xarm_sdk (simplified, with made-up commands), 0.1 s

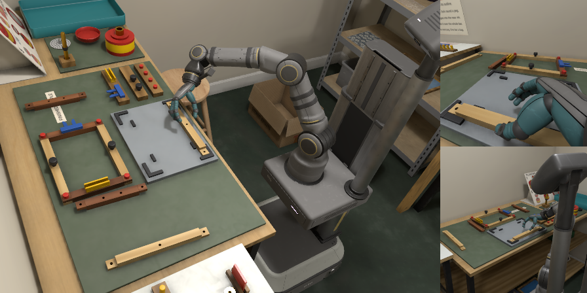R 436 -243 75, 2 70 -71, 100 -4 -1, 44, tips 13 11 104, 20 68 106, 5 68 105. Base. Camera 948 639 985, -43 -56 -71, -86 49 13
arm.set_servo_cartesian([436.3, -242.8, 75.1, -179.1, -44.5, 87.2])
arm.set_gripper_position(467)
arm.move_thumb(12.8, 10.9, 104.3)
arm.move_index(19.8, 67.9, 105.7)
arm.move_middle(5.3, 67.7, 105.3)
base.move(0.0, 0.0, 0.0)

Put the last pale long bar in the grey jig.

arm.set_servo_cartesian([436.6, -244.5, 74.3, -179.1, -44.5, 87.2])
arm.set_gripper_position(469)
arm.move_thumb(13.0, 11.0, 104.4)
arm.move_middle(5.3, 67.8, 105.2)
base.move(-1.7, 8.2, 0.0)
